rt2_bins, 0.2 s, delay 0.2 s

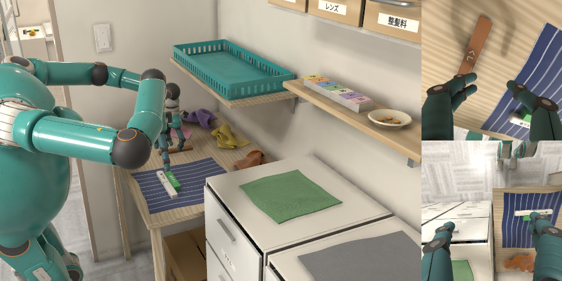R 387 -208 248, 0 0 -100, 0 100 0, 126, tips 0 -75 146, 12 74 147, -12 74 147. L 558 200 60, -1 0 -100, 36 -93 0, 52, tips 0 35 145, 12 -34 147, -12 -34 146. Base. Camera 87 -1371 868, 34 84 -43, 92 -39 -3

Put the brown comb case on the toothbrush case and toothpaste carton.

0 128 128 128 128 128 128 0 128 128 128 128 128 128 128 128 128 133 139 128 128 128 105 159 128 128 129 128 128 129 128 128 129 128 128 128
